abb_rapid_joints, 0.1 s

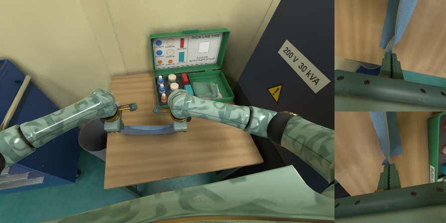R joints 41 27 -69 99 69 -105 14, 412 -120 97, 17 -3 -99, 98 -12 17, 2. L joints 53 28 -78 90 77 -91 -9, 453 120 101, 13 -5 -99, -98 12 -14, 2. Torso joints 442. Base. Head -11 56. Camera 105 -14 687, 55 -11 -83, -20 -98 0
T_ROB_R: MoveAbsJ [41.3,27.5,-68.6,99.3,69.1,-105.5,13.5], vmax, fine, tool0;
T_ROB_R: g_MoveTo 1.7;
T_ROB_L: MoveAbsJ [53.2,28.2,-77.8,89.8,76.8,-90.8,-9.2], vmax, fine, tool0;
T_ROB_L: g_MoveTo 2.2;
Set_torso [442.4];
Set_base [0.0,0.0,0.0];
Set_head [-11.4,56.2];

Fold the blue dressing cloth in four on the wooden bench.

T_ROB_R: MoveAbsJ [39.7,28.1,-69.7,101.2,65.8,-104.4,13.9], vmax, fine, tool0;
T_ROB_R: g_MoveTo 4.2;
T_ROB_L: MoveAbsJ [51.2,29.9,-78.6,94.1,72.4,-90.1,-5.3], vmax, fine, tool0;
T_ROB_L: g_MoveTo 3.4;
Set_base [-0.1,0.1,0.0];
Set_head [-11.3,56.2];
